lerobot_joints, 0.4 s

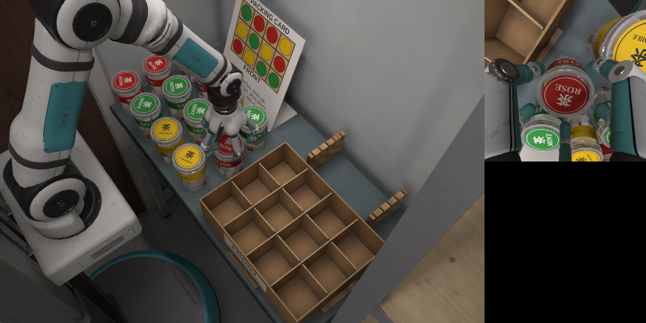R joints -3 24 125 0 31 -72, 479 22 156, -1 0 -100, 25 97 0, 96, tips 0 -56 147, 53 -17 147, 33 45 147, -33 45 147, -53 -17 147. Torso joints 799. Base. Camera 121 -552 1155, 30 43 -85, 80 -60 -2
{"j1.pos": -2.9, "j2.pos": 23.7, "j3.pos": 125.1, "j4.pos": 0.1, "j5.pos": 31.4, "j6.pos": -72.5, "grip.pos": 61, "thumb_x.pos": 0.0, "thumb_y.pos": -55.7, "thumb_z.pos": 146.6, "index_x.pos": 53.3, "index_y.pos": -17.2, "index_z.pos": 146.9, "middle_x.pos": 32.8, "middle_y.pos": 45.4, "middle_z.pos": 147.0, "ring_x.pos": -33.0, "ring_y.pos": 45.4, "ring_z.pos": 146.6, "little_x.pos": -53.2, "little_y.pos": -17.2, "little_z.pos": 146.9, "t1.pos": 799.0, "forward.pos": 0.0, "left.pos": 0.0, "turn_left.pos": 0.0}

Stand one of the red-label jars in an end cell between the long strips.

{"j1.pos": -3.1, "j2.pos": 25.4, "j3.pos": 125.4, "j4.pos": -0.1, "j5.pos": 28.9, "j6.pos": -72.1, "grip.pos": 45, "thumb_x.pos": 0.0, "thumb_y.pos": -47.6, "thumb_z.pos": 146.7, "index_x.pos": 45.2, "index_y.pos": -14.6, "index_z.pos": 147.0, "middle_x.pos": 28.0, "middle_y.pos": 38.9, "middle_z.pos": 147.0, "ring_x.pos": -28.3, "ring_y.pos": 39.0, "ring_z.pos": 146.7, "little_x.pos": -45.1, "little_y.pos": -14.5, "little_z.pos": 146.9, "t1.pos": 799.0, "forward.pos": -0.1, "left.pos": 0.1, "turn_left.pos": 0.0}
